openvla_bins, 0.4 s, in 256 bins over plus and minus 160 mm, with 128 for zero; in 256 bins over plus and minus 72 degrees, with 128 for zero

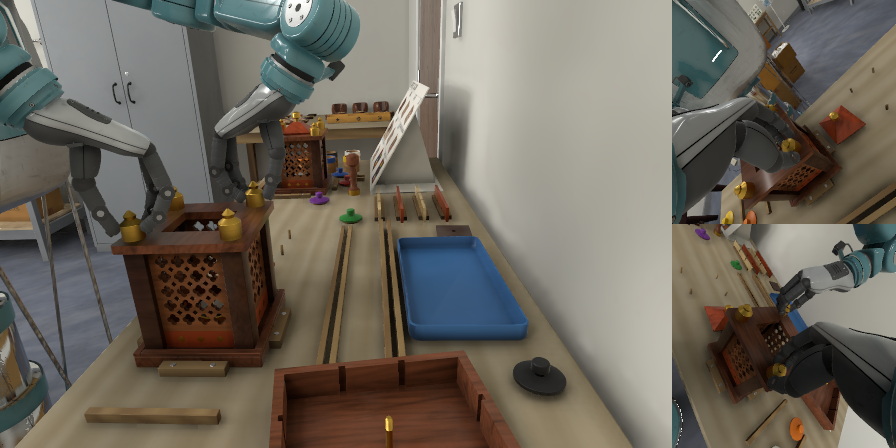R -229 -4 491, 6 94 34, 92 -18 34, 20, tips 16 28 125, 25 63 126, 6 63 125. L -108 -46 586, 5 94 35, 99 0 -15, 20, tips 15 -30 125, 25 -64 126, 6 -65 125. Base. Camera 1153, -5 -94 -34

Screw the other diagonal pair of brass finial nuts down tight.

128 128 128 124 56 102 73 128 125 128 128 132 128 128 130 128 128 129 129 124 57 102 69 128 131 128 128 125 128 128 126 128 128 128 128
